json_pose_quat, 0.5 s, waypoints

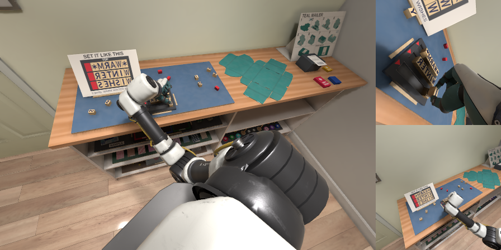R 458 -369 63, -28 -46 -84, 86 -51 -1, 9, tips 15 30 124, 16 62 125, 7 45 63, -10 42 56, -22 42 51. Base. Head -47 52. Camera 90 -57 567, 34 -45 -83, -73 -68 7
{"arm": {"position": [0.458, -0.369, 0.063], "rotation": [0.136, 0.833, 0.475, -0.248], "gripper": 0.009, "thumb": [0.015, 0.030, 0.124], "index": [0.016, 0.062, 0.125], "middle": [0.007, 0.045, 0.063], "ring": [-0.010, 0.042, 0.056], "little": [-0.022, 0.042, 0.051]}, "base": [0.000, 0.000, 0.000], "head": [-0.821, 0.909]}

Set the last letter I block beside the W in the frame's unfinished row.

{"arm": {"position": [0.462, -0.359, 0.057], "rotation": [0.131, 0.836, 0.482, -0.225], "gripper": 0.000, "thumb": [0.017, 0.046, 0.119], "index": [0.018, 0.046, 0.120], "middle": [0.007, 0.044, 0.063], "ring": [-0.011, 0.043, 0.056]}}
